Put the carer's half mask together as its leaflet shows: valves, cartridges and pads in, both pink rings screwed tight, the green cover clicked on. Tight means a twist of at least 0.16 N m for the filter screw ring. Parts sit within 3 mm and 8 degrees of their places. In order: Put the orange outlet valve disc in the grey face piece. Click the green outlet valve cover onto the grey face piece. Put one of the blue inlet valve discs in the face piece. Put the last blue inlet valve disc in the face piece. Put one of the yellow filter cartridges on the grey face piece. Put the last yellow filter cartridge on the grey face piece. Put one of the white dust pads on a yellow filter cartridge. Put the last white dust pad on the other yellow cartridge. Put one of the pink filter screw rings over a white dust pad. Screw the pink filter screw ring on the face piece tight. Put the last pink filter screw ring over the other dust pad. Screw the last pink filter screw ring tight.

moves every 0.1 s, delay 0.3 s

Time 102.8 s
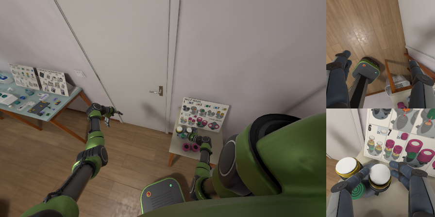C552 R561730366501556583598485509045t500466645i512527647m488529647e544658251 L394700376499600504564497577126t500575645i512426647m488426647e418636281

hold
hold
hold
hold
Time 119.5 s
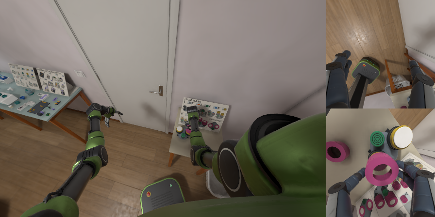C552 R561724365493599512444486582060t500462645i512540647m488539646e549653288 L394701376499600504564497577126t500575645i512426647m488426647e418636280

hold
R500505498
R501510498
R501515498
R501516498
R500516498
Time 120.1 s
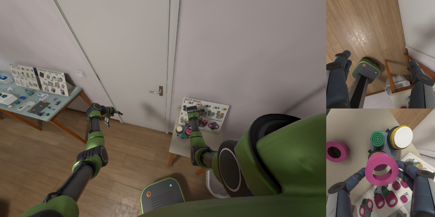C552 R561725365493599512444486582060t500462645i512540647m488539646e549653288 L394700376499600504564497577126t500575645i512426647m488426647e418636280

R500515499
R500515499
R500514499
R499512499
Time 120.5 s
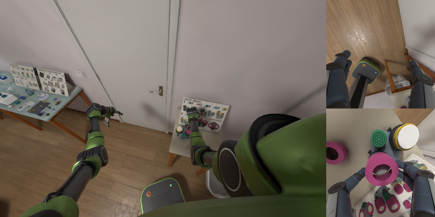C552 R561729365493599512444486582060t500462645i512540647m488539646e550653288 L394700376499600504564497577126t500575645i512426647m488426647e418636280

R499511498500502500500
R498507498500512500500
R498506498500526501500
R498506498500544501500
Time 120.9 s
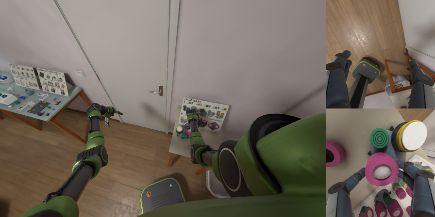C552 R561734365493599512444486582060t500462645i512540647m488539646e550653289 L394700376499600504564497577126t500575645i512426647m488426647e418636280

R497506498500557501500
R497506498499566500500
R497506499499568501500
R498506499499562501500
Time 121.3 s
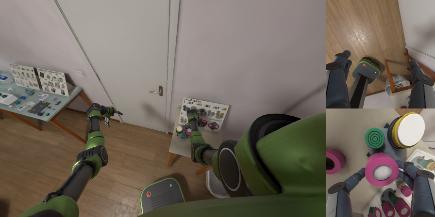C552 R561734366495599514463486592060t500462644i512540646m488539646e550652292 L394700377499600505564497577126t500575645i512426647m488426647e418636281

R498505499499552501500t500535488i500470493
R499503499499536501500
R500501499
hold
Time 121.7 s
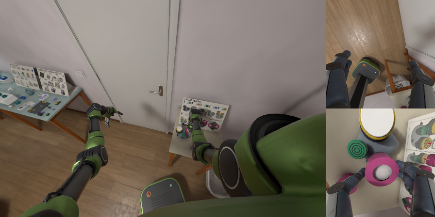C552 R561734366505599514530486594060t500462644i512540646m488539646e552651293 L394701377499600505564497577126t500575645i512426647m488426647e418636282

hold
hold
hold
R500502499t500527493i500477496m500477496
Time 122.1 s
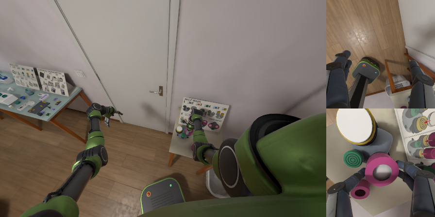C552 R561734365508599511557486581060t500462644i512540646m488539646e553652292 L394700376499600505564497577126t500575645i512426647m488426647e418636281

Rt500509499i500492500m500492500
Rt500499500i500501500m500501500
R500501499500497500500t500498500i500502500m500502500
R501499499500484501500t500498500i500503500m500503500
R501497499501467501500t500497500i500503500m500503500
R502496499501448501500m500503500
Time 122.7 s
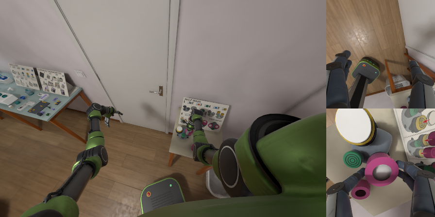C552 R561734365508599511558486580064t500460644i512541647m488541646e553652292 L394700376499600505564497577126t500575645i512426647m488426647e418636281

R502496498501435500500t500498500i500501500m500501500
R502498498500428500500
R501498498499425499500t500499500
R501499498499424499500
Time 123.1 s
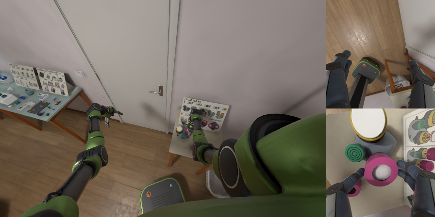C552 R561734365503599514526485595070t500457644i512544646m488544646e552652292 L394700376499600504564497577126t500575645i512426647m488426647e418636280

R501499499500423499500t500499501
R502499499500422499500
R501499499500422499500
R501499500500422499500
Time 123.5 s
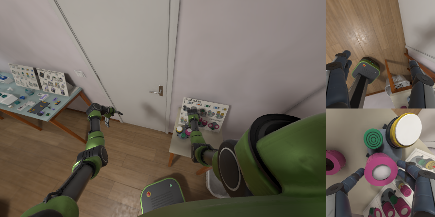C552 R561734365492599513450485585071t500456644i512544646m488544646e550652291 L394700376499600504564497577126t500575645i512426647m488426647e418636280

R501499500500423499500
R501499501500423499500
R500499500501423499500
R500499500501423499500
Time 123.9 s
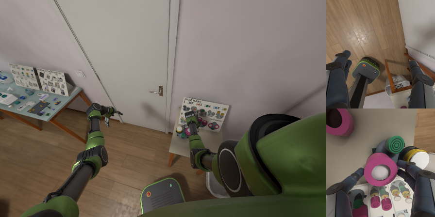C552 R561734366485599503403485520071t500455645i512544646m488544646e549654284 L394700376499600504564497577126t500575645i512426647m488426647e418636280

R500499500502424500500
R500499500502430500500
R500499501502439500500
R500499501502458499500
